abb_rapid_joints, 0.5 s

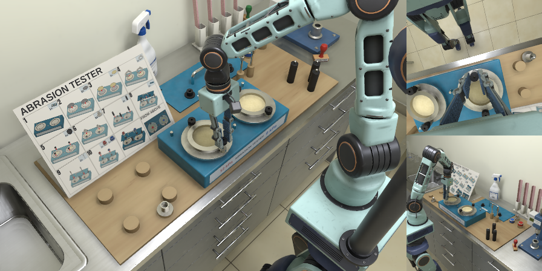R joints 30 21 57 117 -16 61 -144, 367 132 159, -16 0 -99, 0 100 0, 23. Torso joints 425. Base. Camera -91 670 1002, 46 -46 -76, -70 -72 1
MoveAbsJ [29.6,21.2,57.1,116.9,-15.5,60.9,-144.1], vmax, fine, tool0;
g_MoveTo 23.0;
Set_torso [425.4];
Set_base [0.0,0.0,0.0];

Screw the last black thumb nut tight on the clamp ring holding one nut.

MoveAbsJ [28.5,22.7,56.1,117.5,-16.9,59.3,-143.1], vmax, fine, tool0;
g_MoveTo 0.0;
Set_base [0.0,-0.2,0.0];
